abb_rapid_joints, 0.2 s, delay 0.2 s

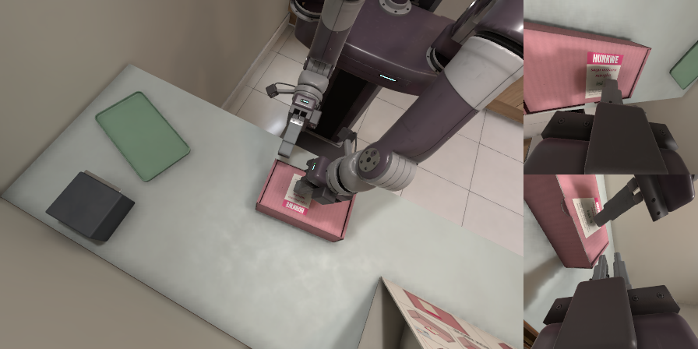R joints -28 4 74 103 21 -75 -90, 456 -71 966, 96 10 -28, 28 3 96, 14. L joints -13 49 -8 100 40 37 -13, 510 -2 945, 5 -40 -91, 9 -91 41, 0. Torso joints 718. Base. Camera 728 -28 1488, -35 -11 -93, -47 88 7
T_ROB_R: MoveAbsJ [-27.6,4.1,73.6,103.2,21.4,-74.8,-89.7], vmax, fine, tool0;
T_ROB_R: g_MoveTo 14.3;
T_ROB_L: MoveAbsJ [-13.0,49.4,-7.7,99.7,39.7,36.7,-13.0], vmax, fine, tool0;
T_ROB_L: g_MoveTo 0.0;
Set_torso [718.5];
Set_base [0.0,0.0,0.0];

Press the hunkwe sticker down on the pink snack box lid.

T_ROB_R: MoveAbsJ [-27.6,4.2,73.6,103.1,21.4,-74.9,-89.7], vmax, fine, tool0;
T_ROB_L: MoveAbsJ [-13.7,48.0,-5.8,103.3,43.7,33.4,-17.0], vmax, fine, tool0;
T_ROB_L: g_MoveTo 0.2;
Set_base [-0.1,0.0,0.0];
